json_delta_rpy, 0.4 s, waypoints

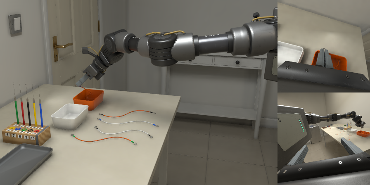R 348 -116 291, -25 97 -7, 97 25 5, 110. L 754 594 115, 59 41 -69, 57 -82 0, 2. Camera -383 1350 533, 67 -66 -32, -70 -72 1

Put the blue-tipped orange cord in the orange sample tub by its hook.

{"right": {"position": {"x": -0.2, "y": 0.0, "z": 0.0}, "rotation": {"roll": 0.0, "pitch": 0.0, "yaw": -0.1}}, "left": {"position": {"x": -8.9, "y": -9.2, "z": -74.3}, "rotation": {"roll": -1.3, "pitch": 1.5, "yaw": 0.2}, "grip": 0.00}}
